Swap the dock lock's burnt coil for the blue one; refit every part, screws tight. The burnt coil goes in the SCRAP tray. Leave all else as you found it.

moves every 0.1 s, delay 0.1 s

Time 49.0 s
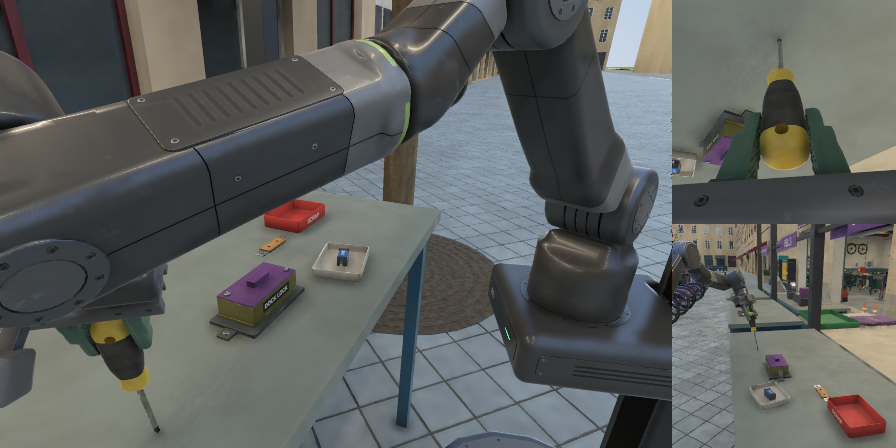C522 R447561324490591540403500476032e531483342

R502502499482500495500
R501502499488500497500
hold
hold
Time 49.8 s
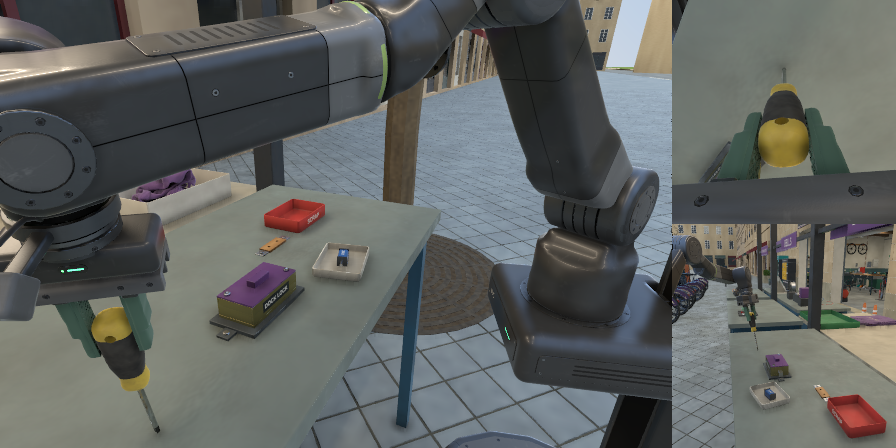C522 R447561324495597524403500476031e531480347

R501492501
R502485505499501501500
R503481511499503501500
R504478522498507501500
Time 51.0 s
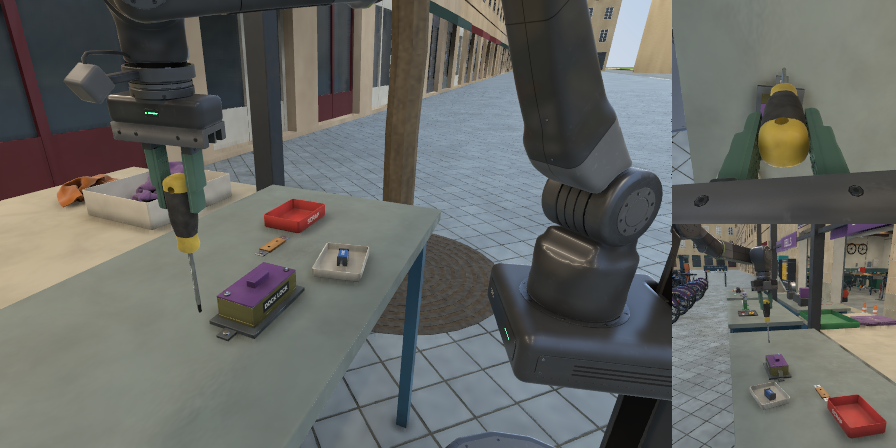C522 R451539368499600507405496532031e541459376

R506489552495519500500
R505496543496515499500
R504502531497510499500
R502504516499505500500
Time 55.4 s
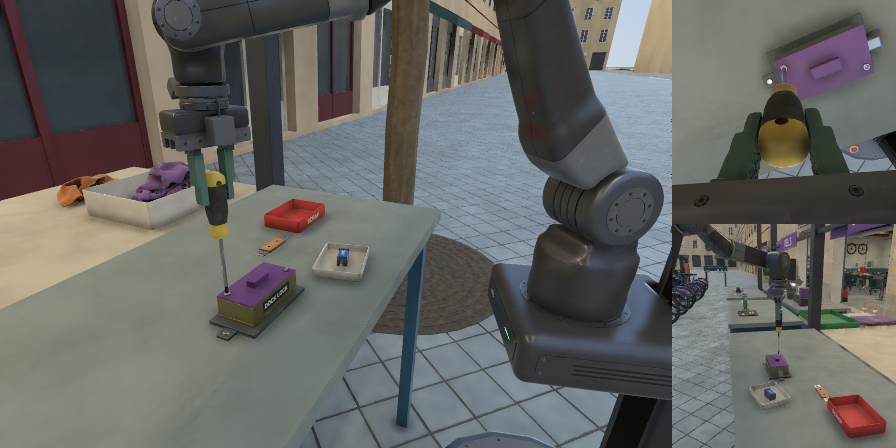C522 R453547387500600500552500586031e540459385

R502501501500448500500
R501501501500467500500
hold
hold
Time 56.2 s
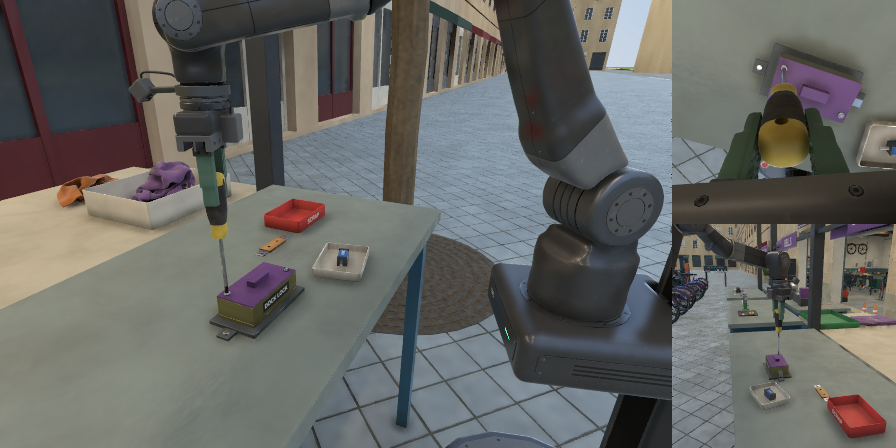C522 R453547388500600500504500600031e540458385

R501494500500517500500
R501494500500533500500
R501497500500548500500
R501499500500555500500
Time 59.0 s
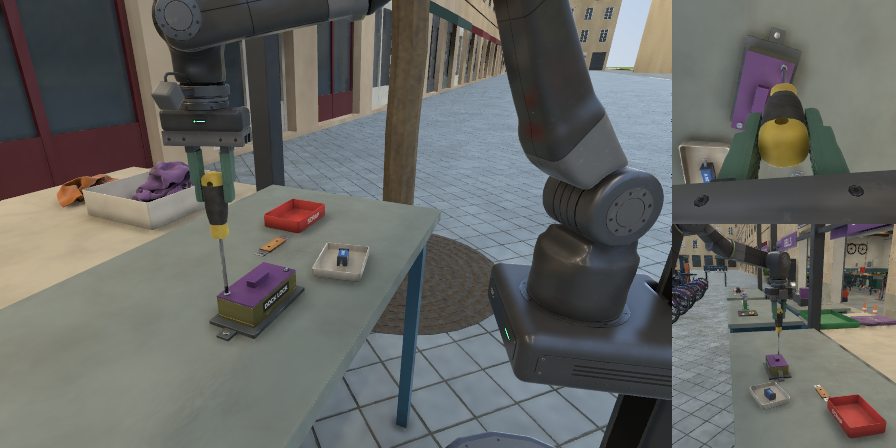C522 R453547388500600501400500502031e540459385

R501501500500450500500
R501501500500445500500
R501501500500444500500
R501501500500444500500
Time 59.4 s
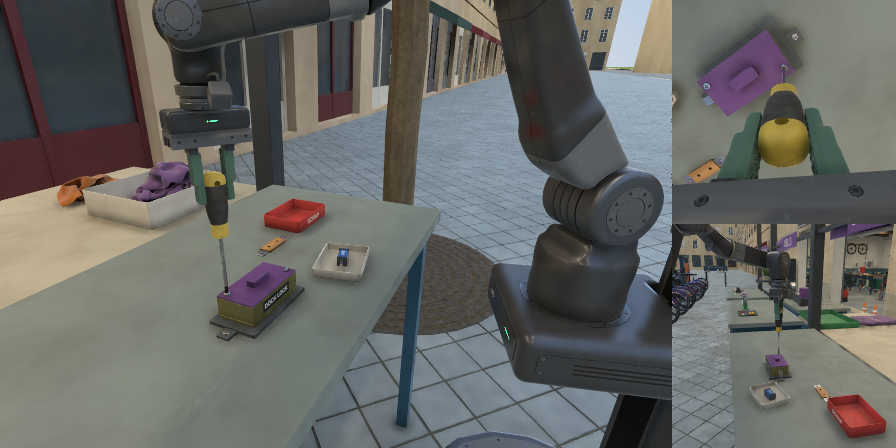C522 R452547388500600500432500427031e540459385

R501501500500444500500
R501501500500444500500
R501501500500444500500
R501501499500444500500
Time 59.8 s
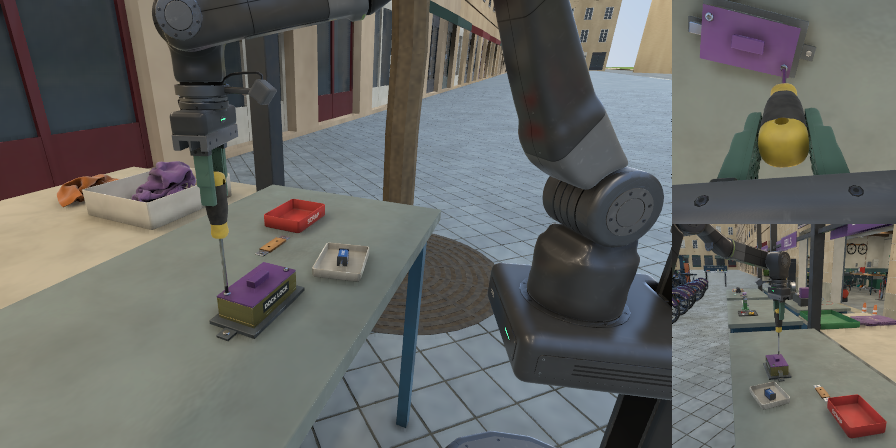C522 R452547388500600500508500400031e540459385

R501501499500443500500
R501501499500443500500
R502501500500444500500
R502501500500444500500
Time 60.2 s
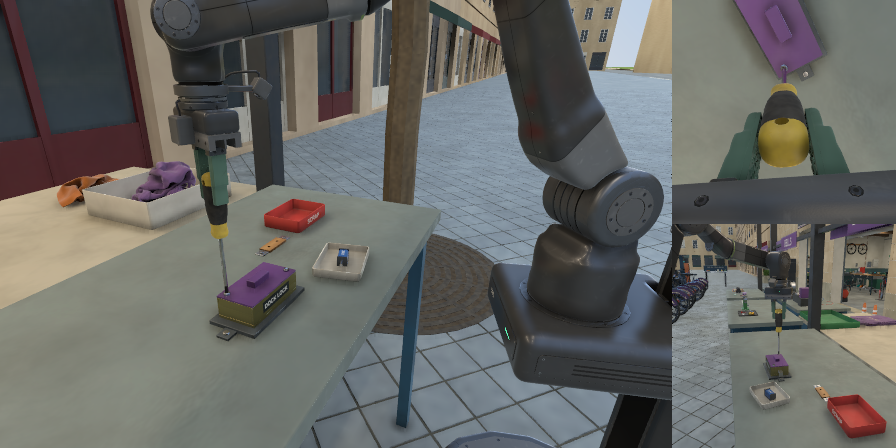C522 R452547388500600500573500432031e540459385

R502501500500444500500
R502501500500444500500
R502501500500444500500
R502501500500443500500
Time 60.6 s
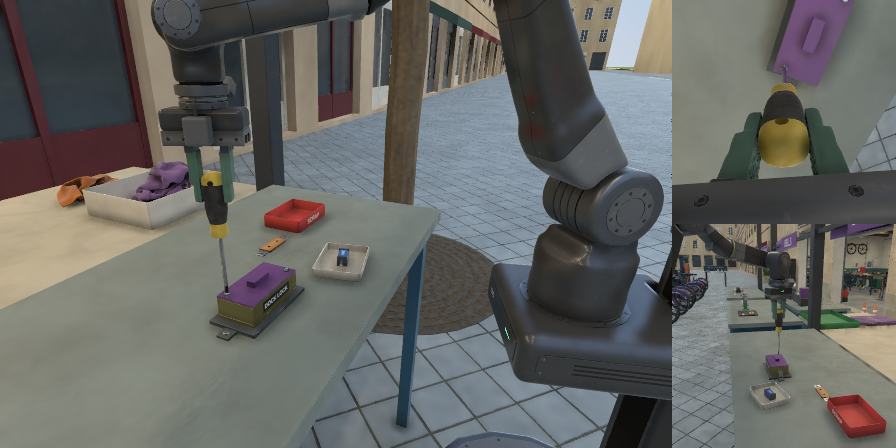C522 R452547387500600500598500519031e540459385

R502501500500443500500
R502501500500444500500
R502501500500444500500
R502501501500444500500
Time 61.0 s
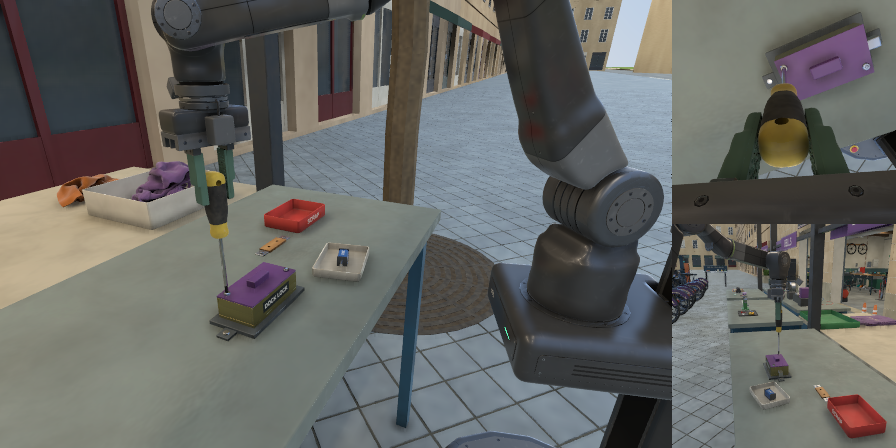C522 R453547387500600500552500586031e540459385

R502501501500448500500
R502501501500467500500
R501501500500487500500
hold
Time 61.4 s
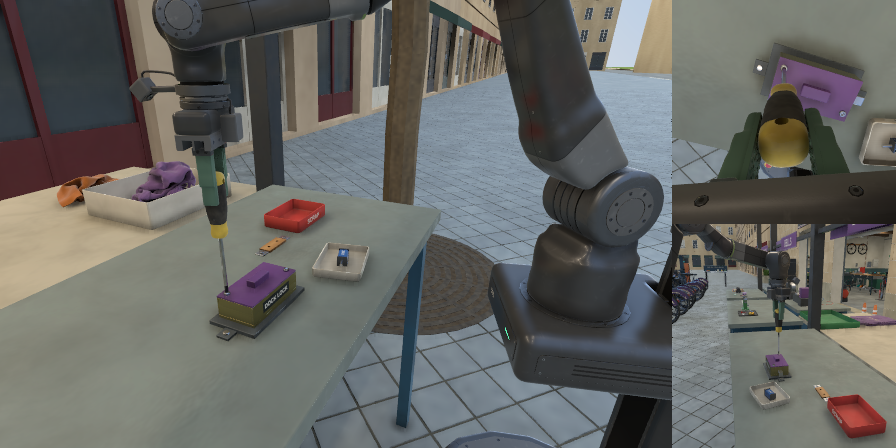C522 R453547388500600500504500600031e540458385

hold
R502497500500506500500
R502494500500516500500
R501494500500533500500
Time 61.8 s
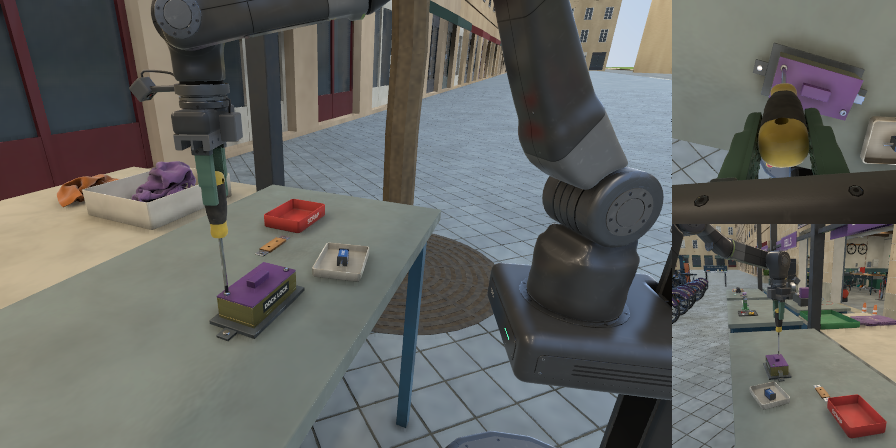C522 R453546388501600500516500599031e541458385

R501497500500548500500
R501499500500555500500
R501499500500556501500
R500499500500556501500
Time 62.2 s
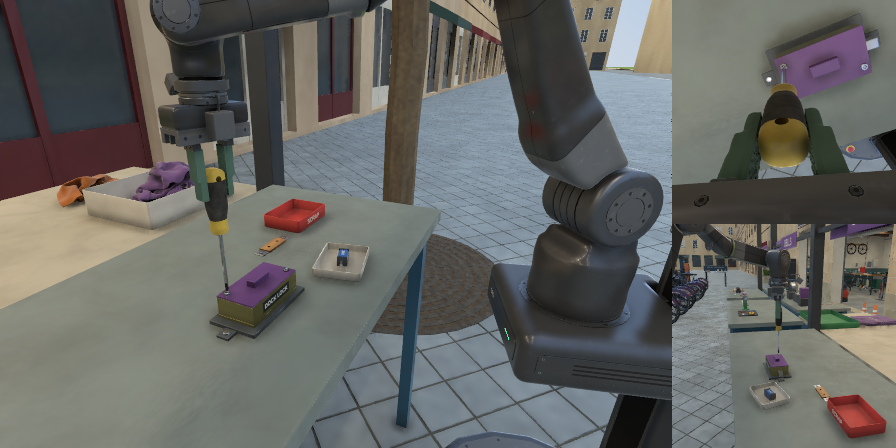C522 R453546387500600500581500559031e541458385

R500499500500557500500
R500499500500557500500
R501499501500556500500
R501499501500556500500
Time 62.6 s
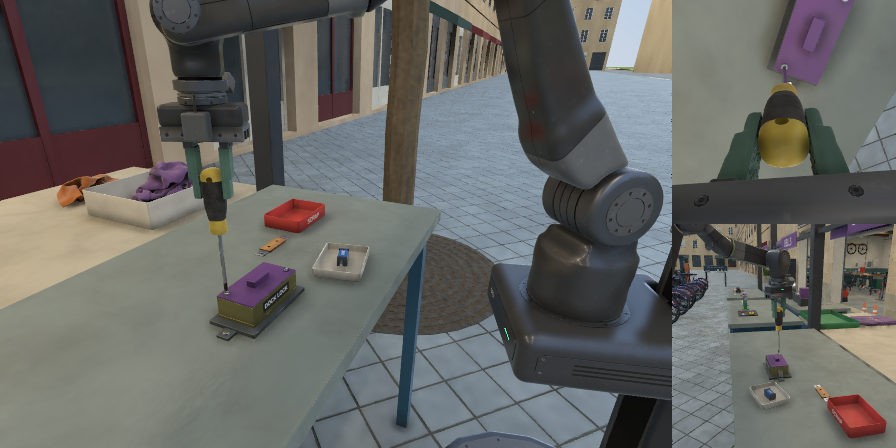C522 R452546387500600500599500488031e541458385

R501499501500557500500
R501499501500557500500
R501499501500557500500
R501499501500556500500
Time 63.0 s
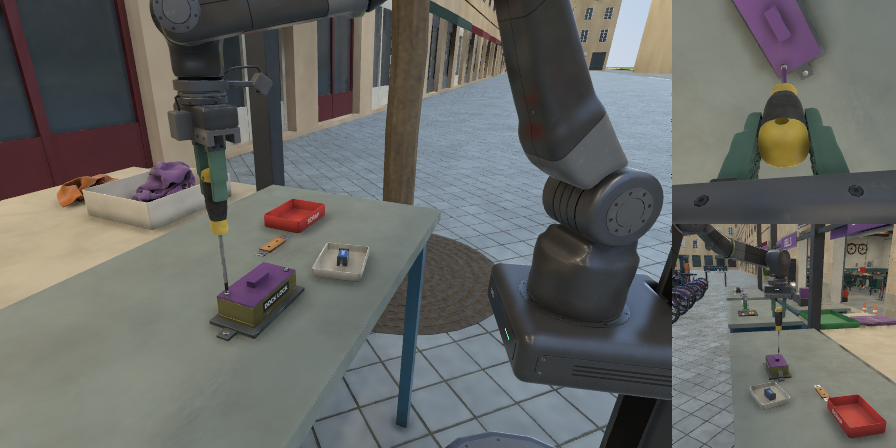C522 R452546388500600500546500411031e541458385

R501499501500556501500
R501499501500557501500
R502499501500557500500
R502499501500556500500
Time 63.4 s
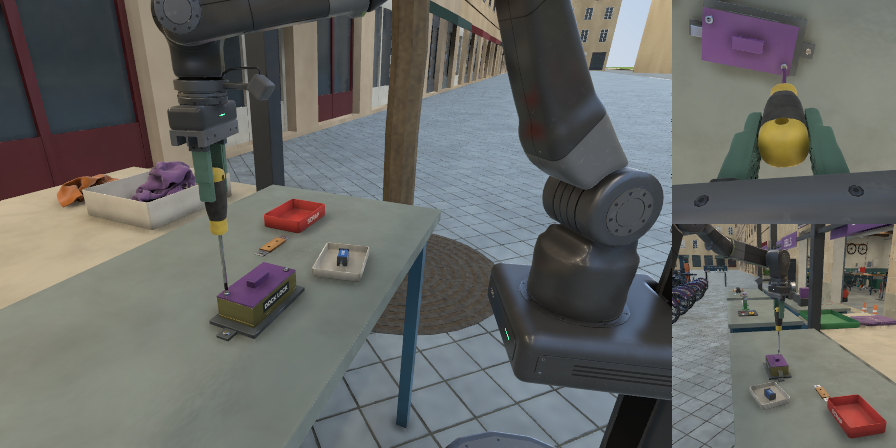C522 R452546388500600501473500404031e541458385

R501499501500556500500
R502499501500557501500
R502499501500557501500
R502499500500556501500
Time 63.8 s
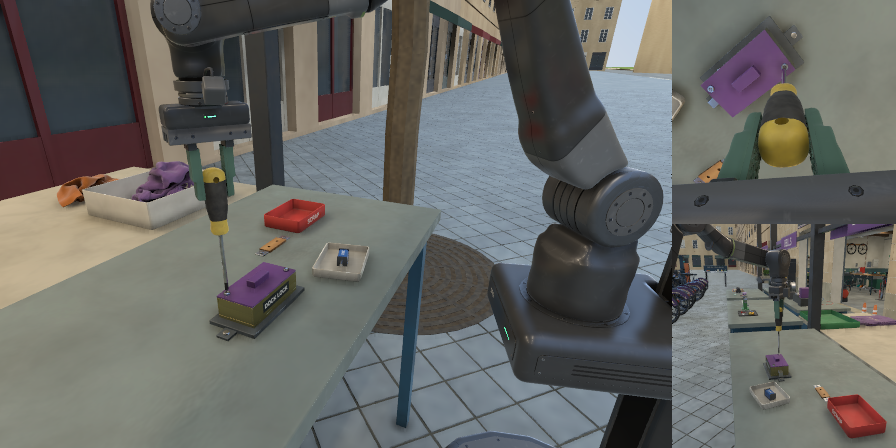C522 R453546388500600501405500467031e541458385

R501500500500552500500
R501503500500531500500
R501505500500507500500
R502503500500488500500
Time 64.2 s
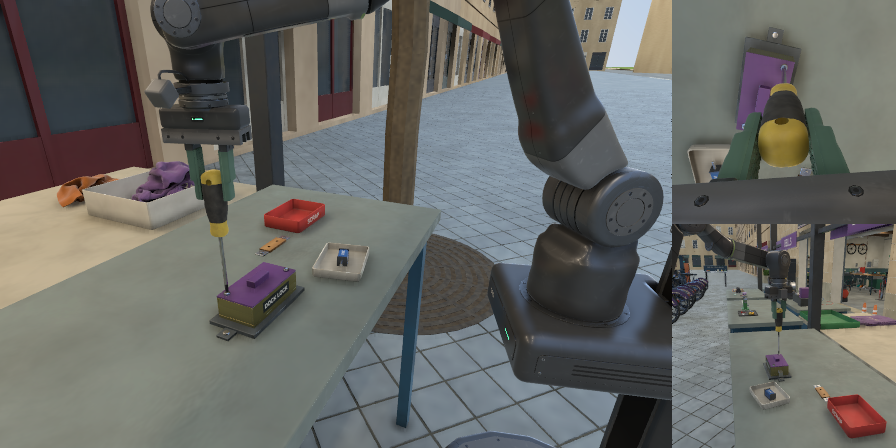C522 R453547388500600501401500514031e540459385

R501501501500475500500
R501501501500461500500
R501501501500450500500
R501501500500445500500
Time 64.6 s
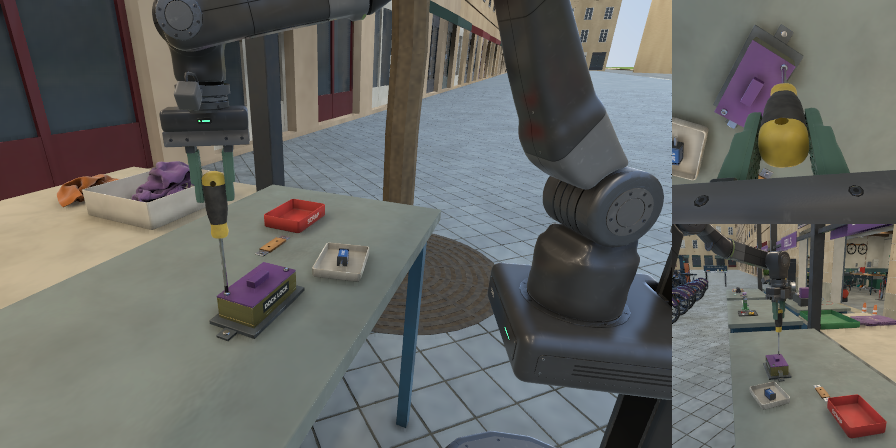C522 R453547388500600501408500461031e541458385

R500501500500444500500
R500501500500443500500
R501501500500443500500
R501501500500444500500
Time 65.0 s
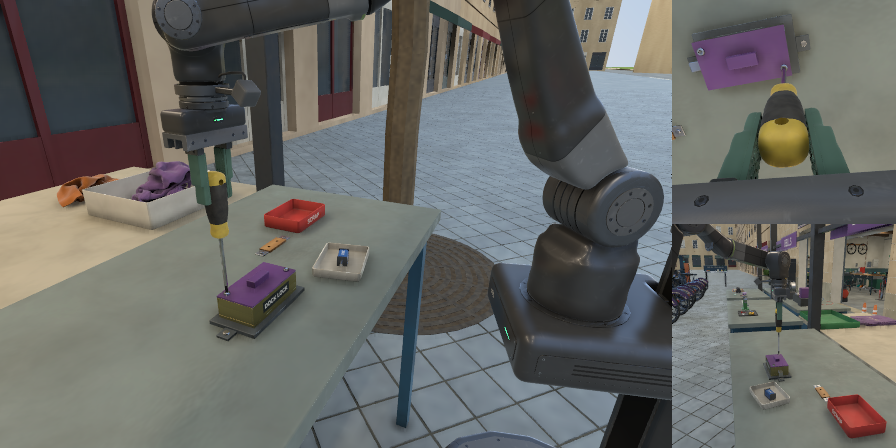C522 R452547388499600500468500405031e540458385

R501501500500444500500
R501501499500444500500
R501501499500444500500
R502501499500444500500
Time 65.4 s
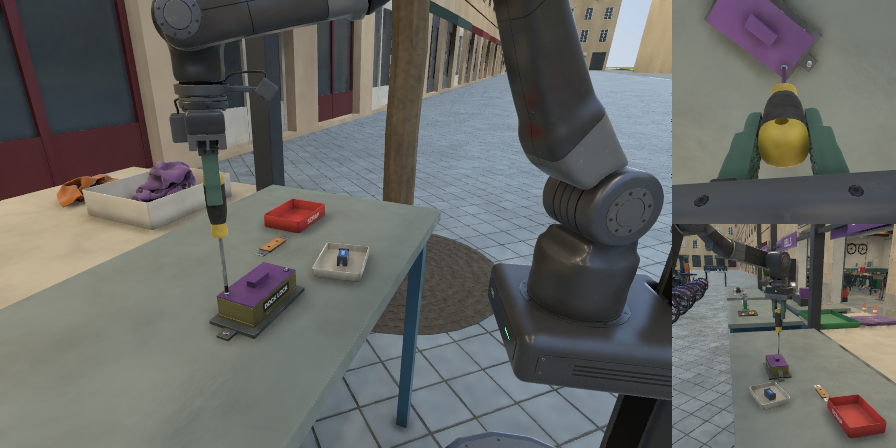C522 R452547388500600500548500412031e540459385

R502501500500444500500
R502501500500443500500
R502501500500443500500
R502501500500444500500
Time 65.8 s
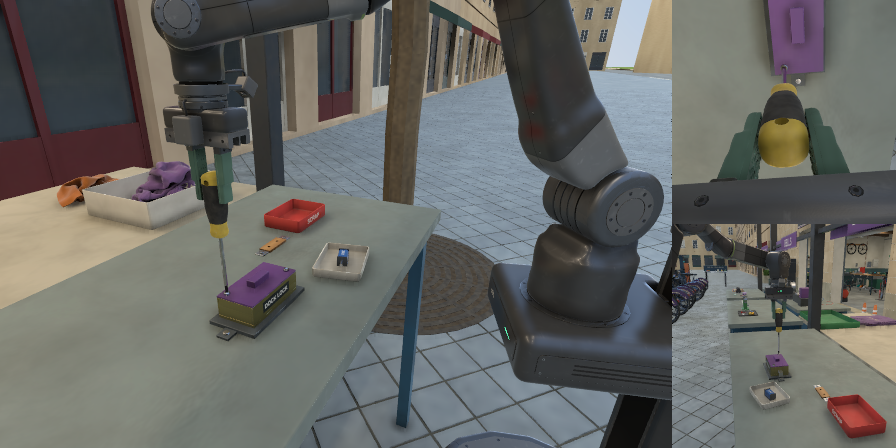C522 R452547387500600500597500478031e540459385

R502501500500444500500
R502501500500444500500
R502501500500444500500
R502501500500444500500
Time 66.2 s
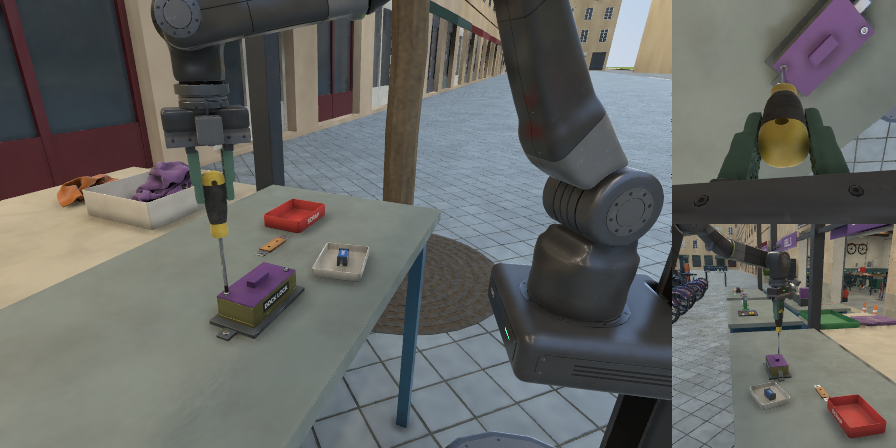C522 R453547387500600500582500557031e540459385

R502501501500443500500
R502501501500443500500
R502501501500448500500
R501501501500467500500
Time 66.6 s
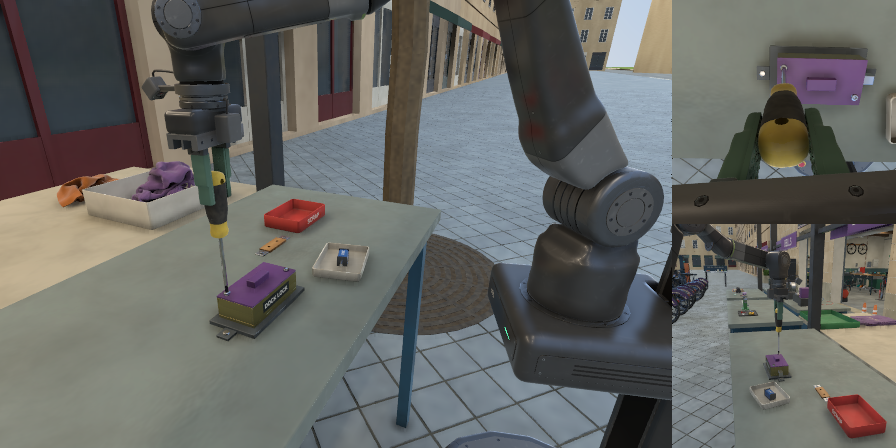C522 R453547388500600500515500599031e540458385

hold
R501501500500497500500
hold
hold
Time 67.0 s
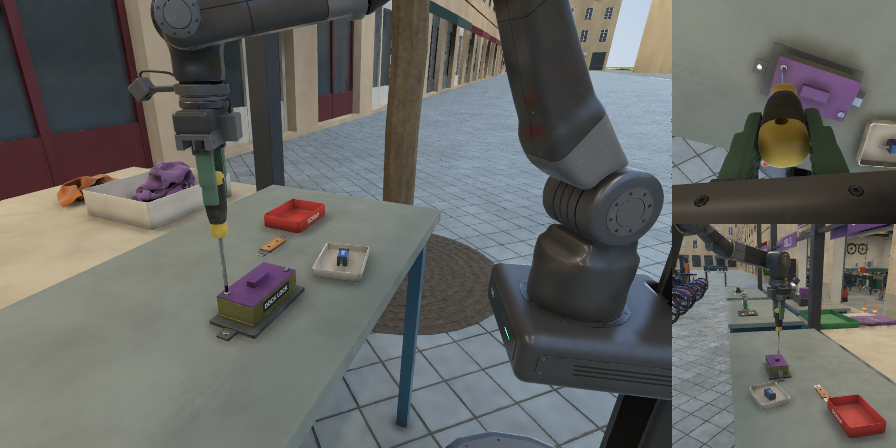C522 R453547388501600500504500600031e540459385

R502497500500506500500
R502494500500516500500
R501494500500533501500
R501497500500548501500
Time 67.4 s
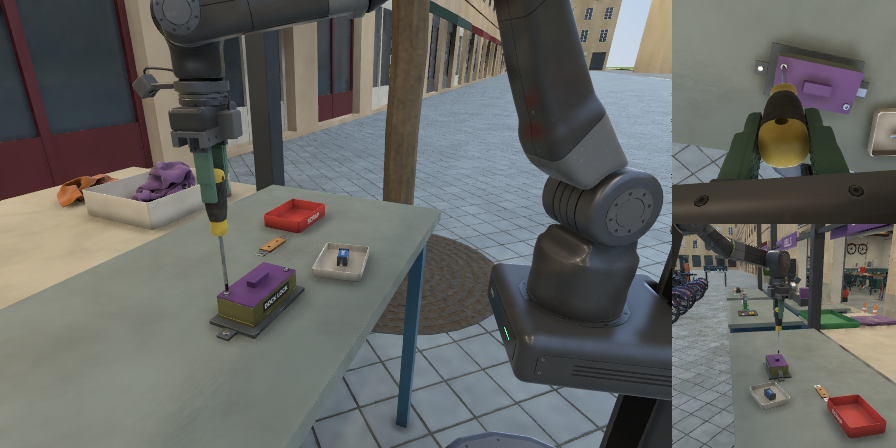C522 R453545387500600500531500595031e541458385

R501499500500555500500
R500499500500556500500
R500499500500556500500
R501499500500557500500
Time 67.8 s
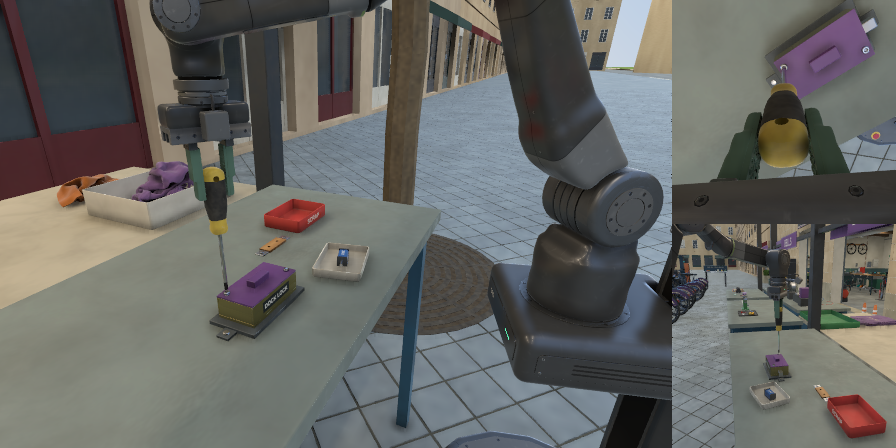C522 R452545387500600500591500541031e541458385

R501499501500557500500
R501499501500556500500
R501499501500556501500
R501499501500557501500
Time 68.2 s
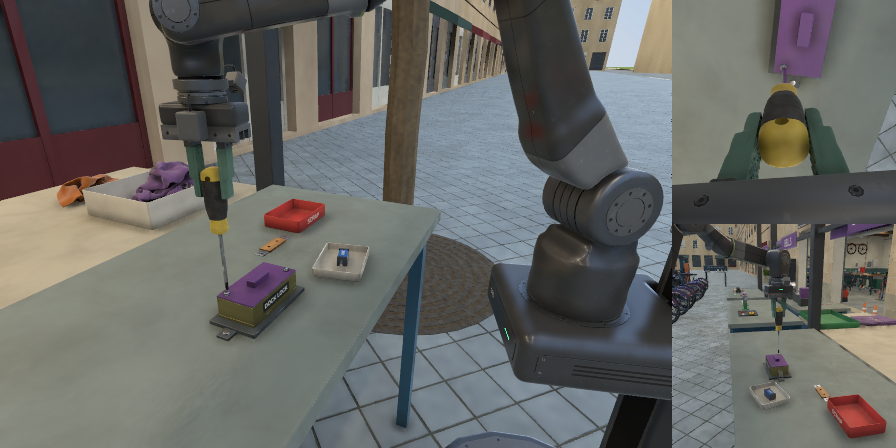C522 R452545388500600500590500457031e541458385

R501499501500557500500
R500499501500557500500
R500499501500557500500
R501499501500556500500
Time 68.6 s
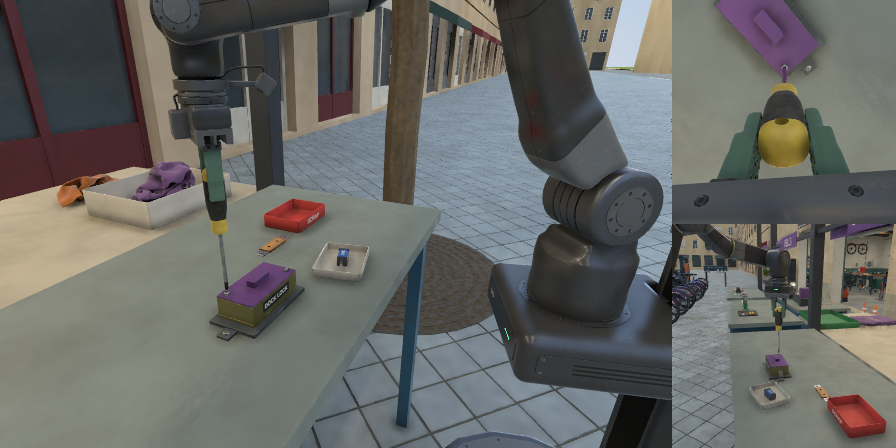C522 R452545388500600500526500403031e541458385

R502499501500556500500
R502499501500557501500
R502499501500557501500
R502499500500556500500
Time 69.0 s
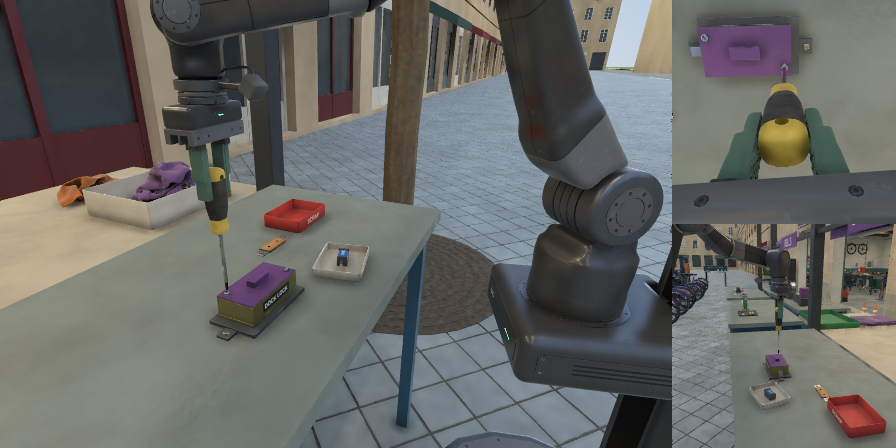C522 R452545388500600501444500417031e541458385

R501499500500556500500
R501499501500557501500
R502500501500557501500
R502500500500552501500
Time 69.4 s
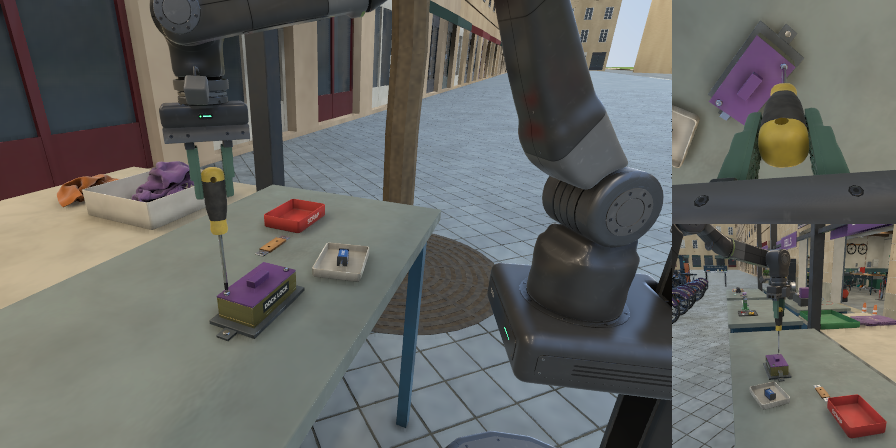C522 R452546388500600501402500478031e541458385

R501502500500531500500
R501504501500506500500
R501503501500488500500
R502501500500475500500
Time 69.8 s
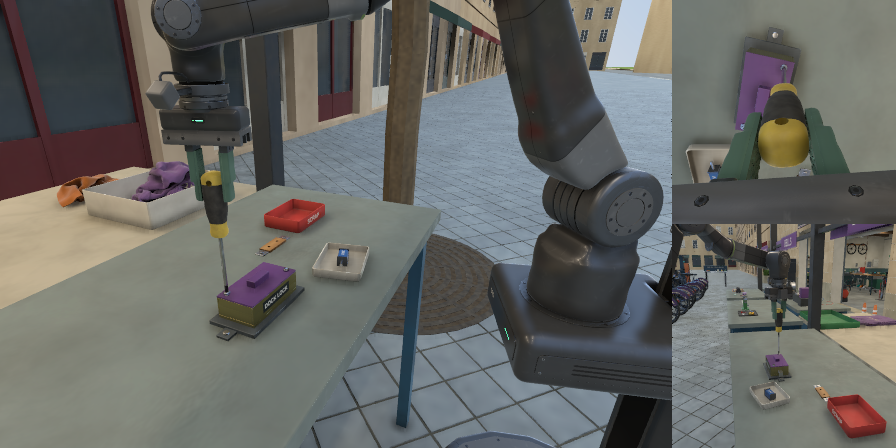C522 R453547388500600501400500507031e540458385

R501501500500461500500
R501501500500450500500
R500501500500446500500
R500501500500444500500
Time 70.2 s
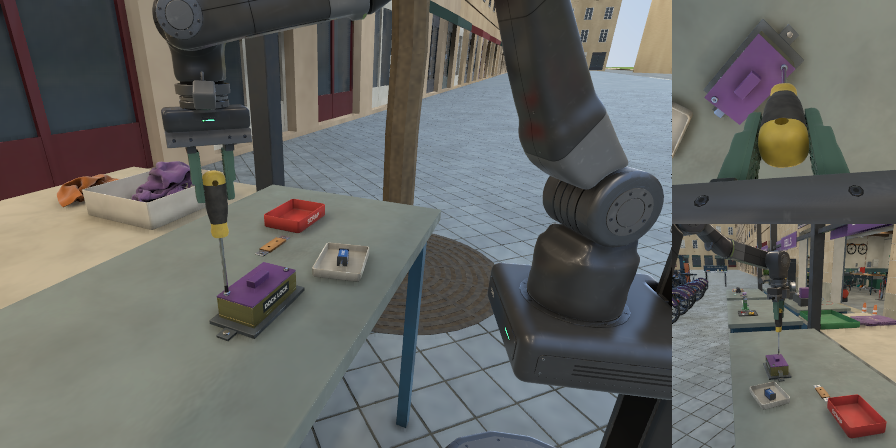C522 R452547388499600501418500443031e541458385

R501501500500444500500
R501501500500444500500
R501501500500444500500
R501501500500444500500
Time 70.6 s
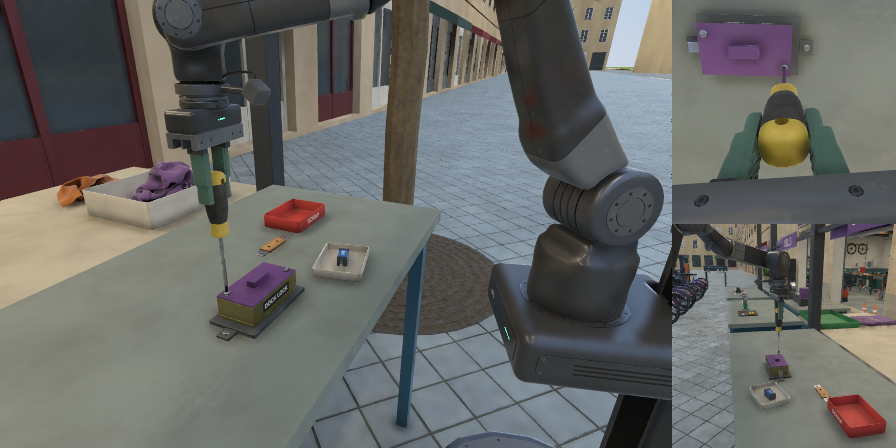C522 R452547388499600500488500401031e540458385

R501501500500444500500
R501501499500444500500
R501501499500444500500
R502501500500444500500
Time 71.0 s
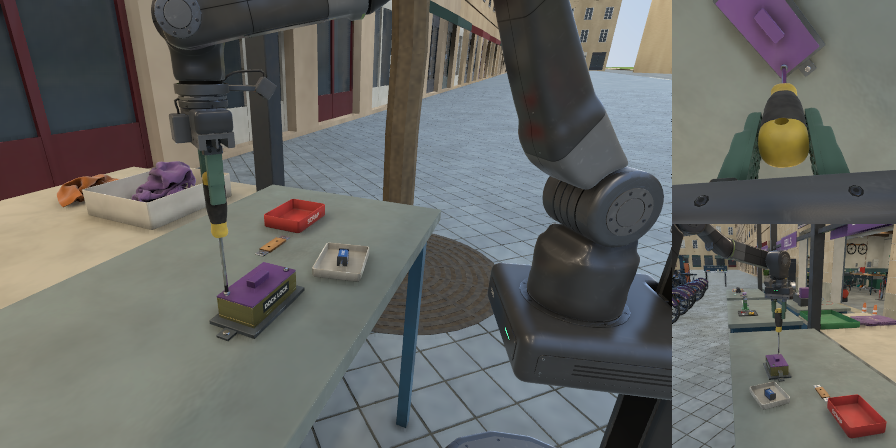C522 R452547388500600500566500425031e540459385

R502501500500444500500
R502501500500444500500
R502501500500444500500
R502501500500444500500
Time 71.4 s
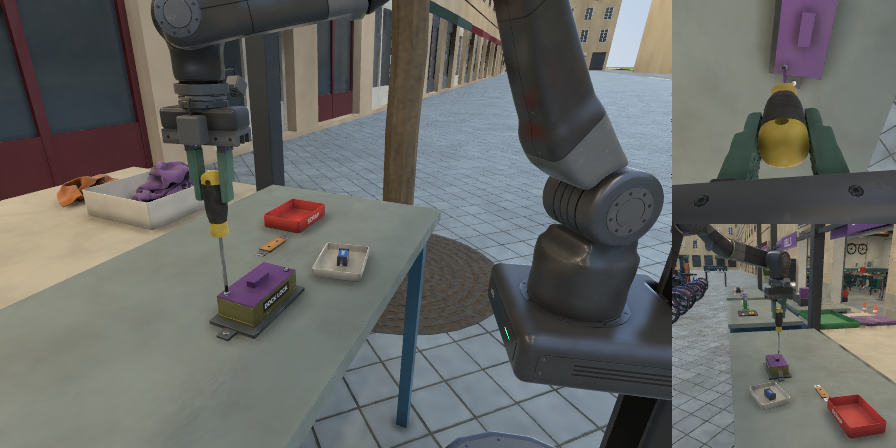C522 R452547387500600500600500498031e540459385

R502501500500444500500
R502501500500444500500
R502501500500444500500
R502501501500444500500
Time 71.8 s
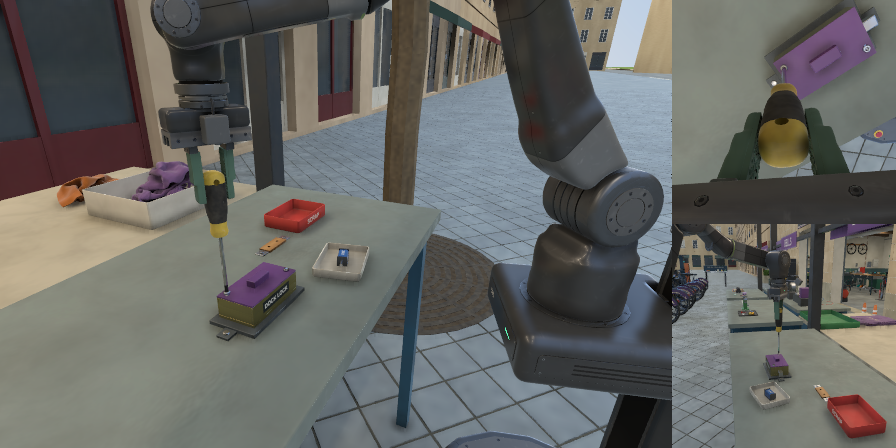C522 R453547387500600500568500573031e540459385

R502501501500444500500
R502501501500448500500
R501501500500467500500
R501501500500488500500
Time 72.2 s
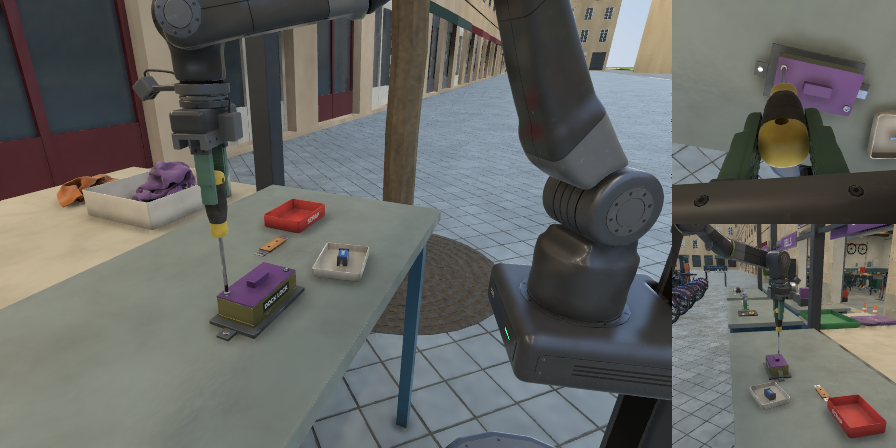C522 R453547388501600500506500600031e540459385

hold
hold
R502497500500506500500
R501494500500516500500
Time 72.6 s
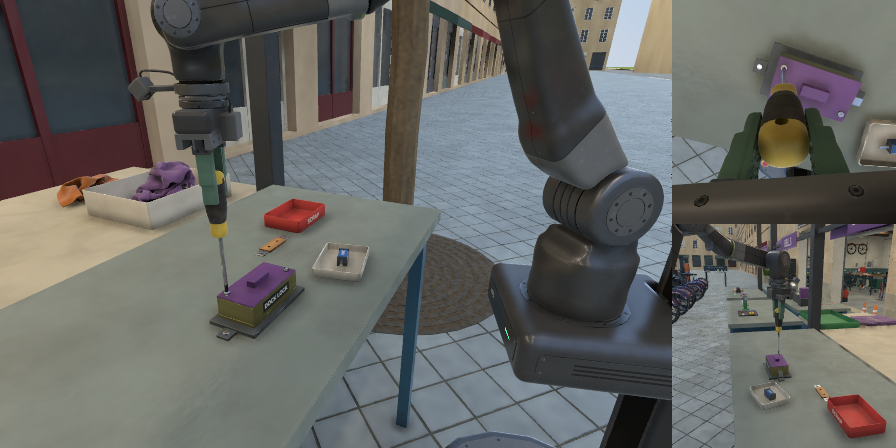C522 R453547388501600500505500600031e540459385

R501494500500533501500
R501497500500548501500
R501499500500555500500
R501499500500556500500
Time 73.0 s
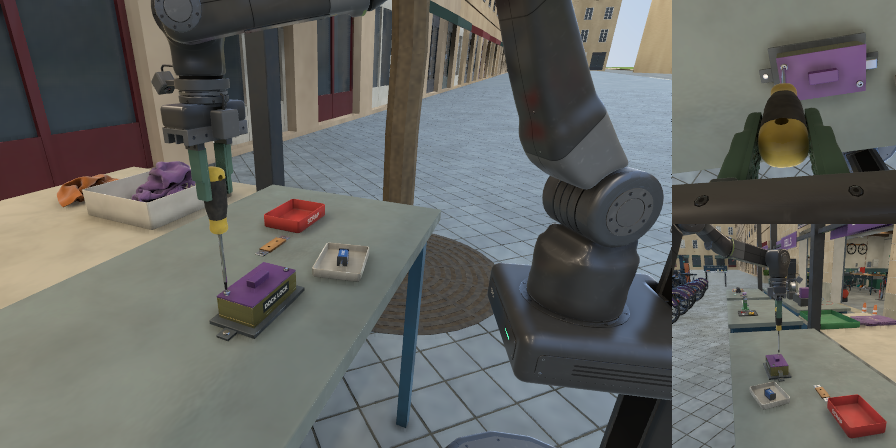C522 R453545387500600500566500575031e541458385

R501499500500556500500
R501499500500557500500
R500499500500557500500
R500499501500556500500
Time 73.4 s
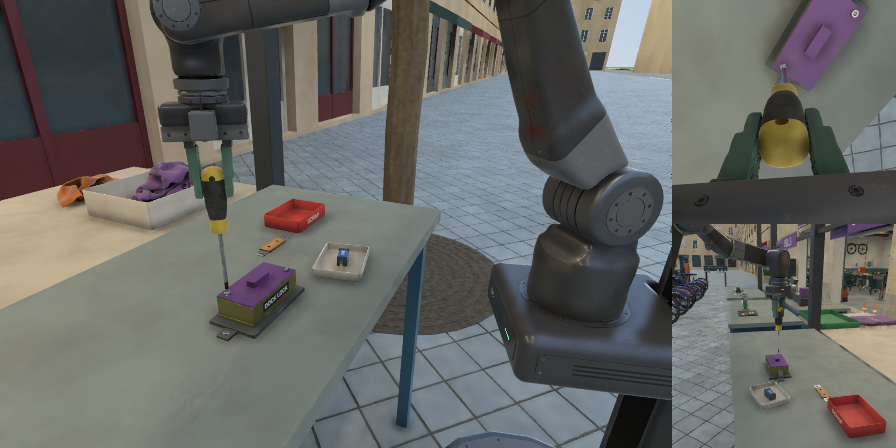C522 R453545387500600500600500509031e541458385

R501499501500556500500
R501499501500557501500
R501499501500557501500
R501499501500557500500
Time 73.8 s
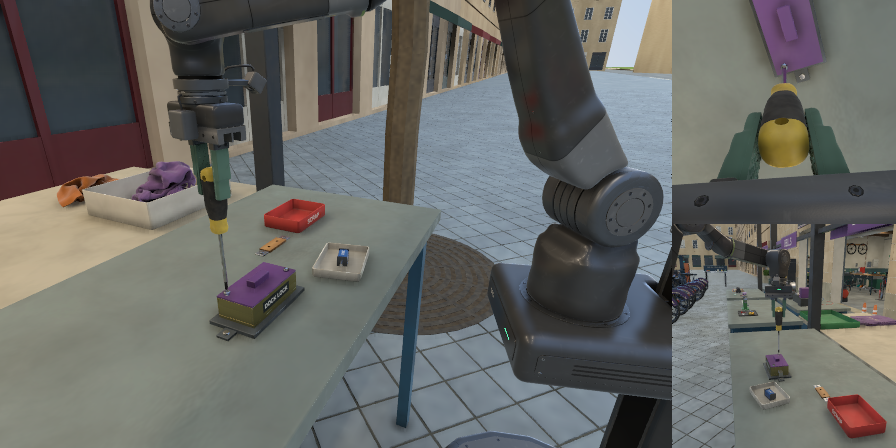C522 R452545388499600500564500423031e541458385

R501499501500557500500
R501499501500556500500
R501499501500556500500
R501499501500557501500
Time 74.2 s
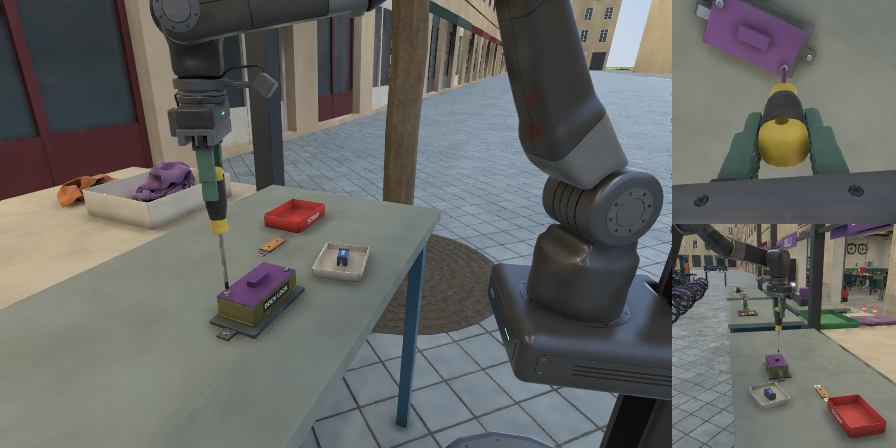C522 R452545388500600501484501401031e541458385

R502499501500557501500
R502499501500556500500
R502499501499556500500
R501499501500557501500
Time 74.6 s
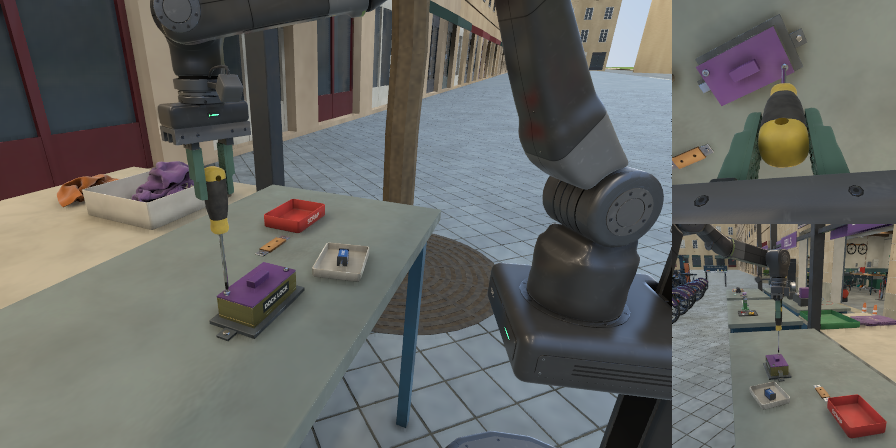C522 R452545388500600501421501439031e541458385

R502499500500557501500
R502501500500552500500
R502503500500531500500
R501504501500506500500
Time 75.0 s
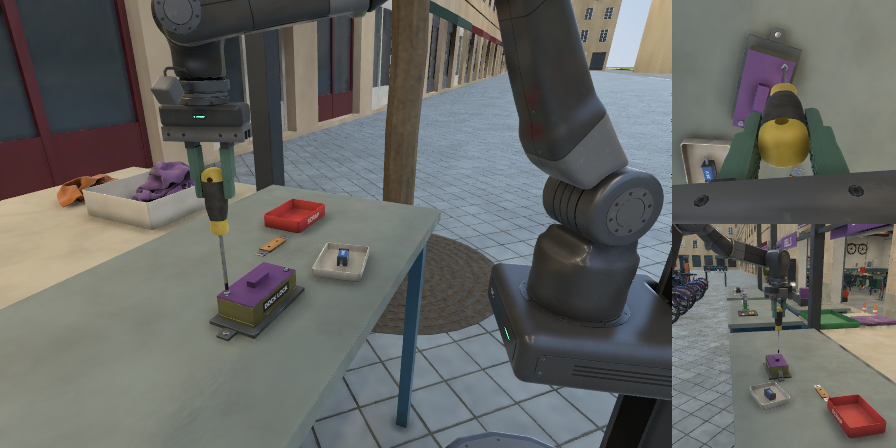C522 R453546388500600501401500515031e541458385

R501502500500488500500
R501501500500475500500
R501501500500461500500
R501501501500450500500
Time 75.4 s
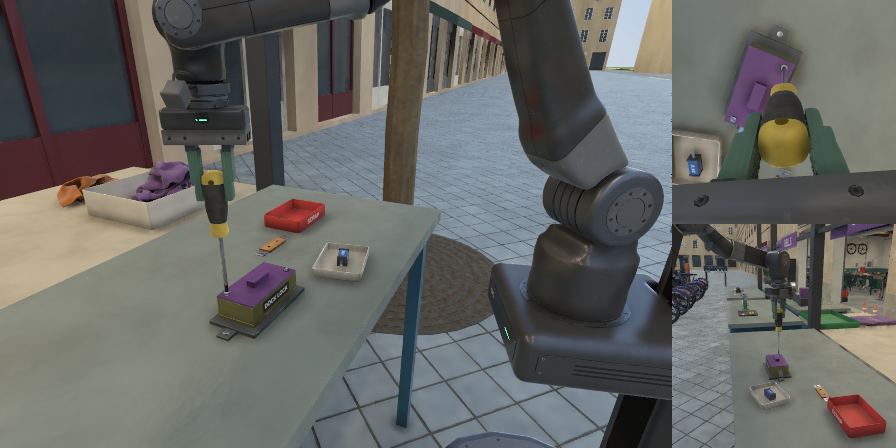C522 R453547388500600501401500488031e541458385

R500501501500445500500
R500501500500444499500
R500501500500445500500
R501501500500444500500
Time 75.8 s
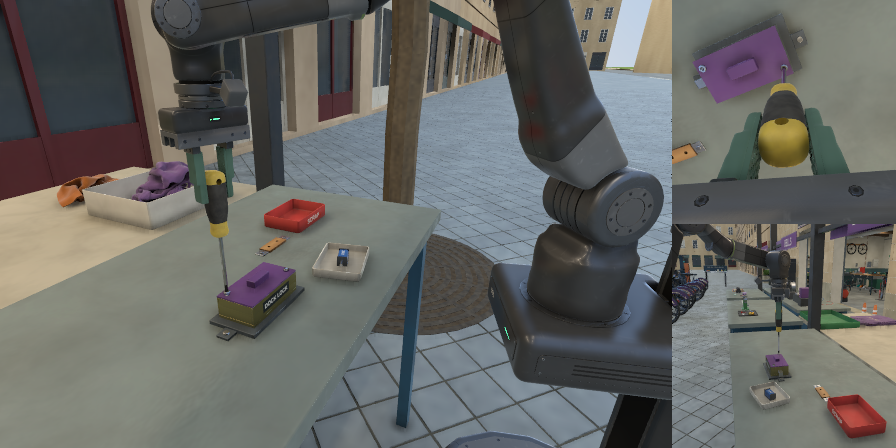C522 R452547388500600501449500414031e540459385

R501501500500444500500
R501501500500444500500
R501501499500444500500
R502501499500444500500
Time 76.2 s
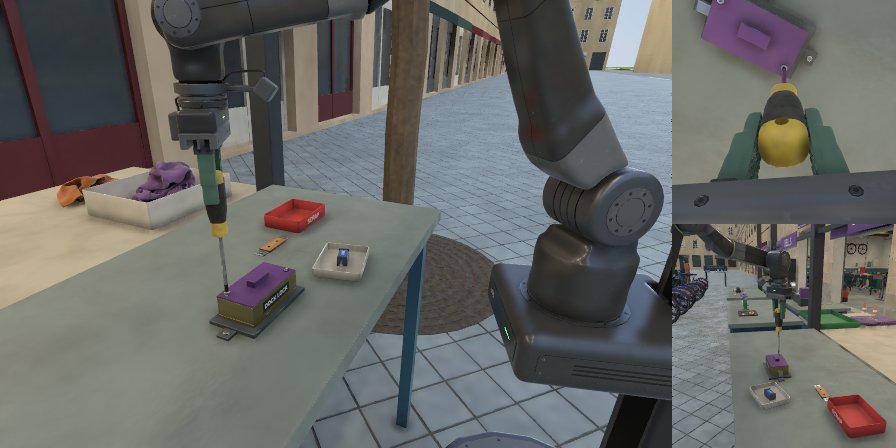C522 R452547388500600500520500402031e540459385

R502501500500444500500
R502501500500444500500
R502501500500444500500
R502501500500444500500
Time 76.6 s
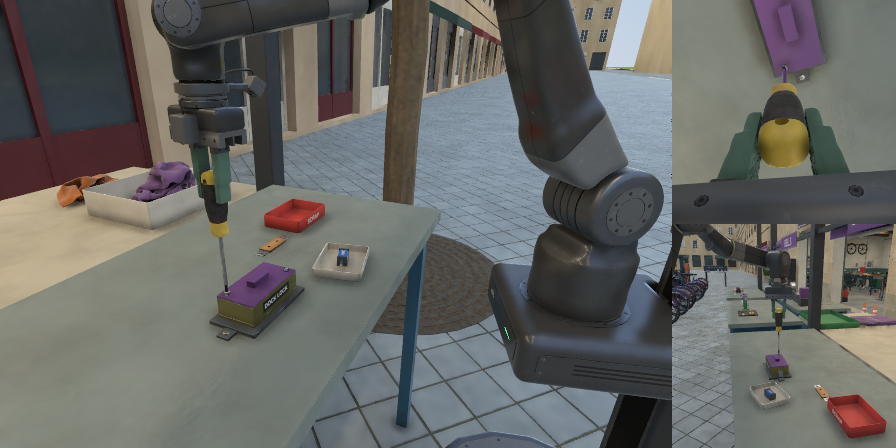C522 R452547387500600500586500449031e540458385

R502501500500444500500
R502501500500444500500
R502501500500444500500
R502501500500444500500
